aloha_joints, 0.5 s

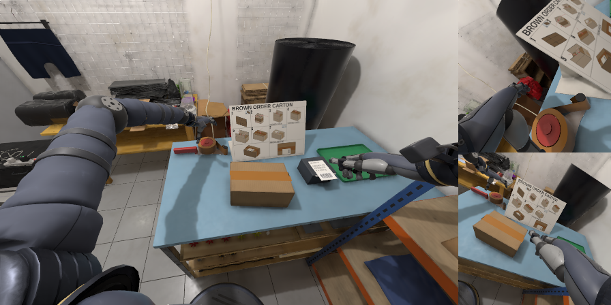R joints 79 67 -55 132 84 -83 52, 419 -200 1083, -13 14 -98, 96 26 -9, 0, tips 65 96 79, 23 80 105, 5 84 111, -13 78 106, -32 69 91. L joints 100 34 -144 54 -18 15 140, 752 344 900, 17 -4 -98, -95 27 -18, 96, tips 15 31 112, 21 -124 112, 4 -124 113, -12 -125 109, -29 -121 89. Torso joints 683. Base. Head 17 43. Camera 129 24 1400, 70 22 -68, 30 -96 0
[1.752, 0.596, -2.507, 0.939, -0.312, 0.267, 2.452, 1.00, 0.015, 0.031, 0.112, 0.021, -0.124, 0.112, 0.004, -0.124, 0.113, -0.012, -0.125, 0.109, -0.029, -0.121, 0.089, 1.375, 1.178, -0.965, 2.305, 1.474, -1.455, 0.904, 0.00, 0.065, 0.096, 0.079, 0.023, 0.080, 0.105, 0.005, 0.084, 0.111, -0.013, 0.078, 0.106, -0.032, 0.069, 0.091, 0.683, 0.000, 0.000, 0.000, 0.300, 0.749]

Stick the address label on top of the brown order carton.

[1.816, 0.595, -2.549, 0.971, -0.312, 0.281, 2.481, 1.00, 0.015, 0.031, 0.112, 0.021, -0.124, 0.112, 0.004, -0.125, 0.113, -0.013, -0.125, 0.109, -0.029, -0.121, 0.089, 1.375, 1.181, -0.964, 2.308, 1.475, -1.454, 0.904, 0.00, 0.064, 0.095, 0.079, 0.023, 0.080, 0.105, 0.005, 0.084, 0.111, -0.013, 0.078, 0.106, -0.032, 0.068, 0.092, 0.683, 0.000, 0.000, 0.000, 0.298, 0.749]
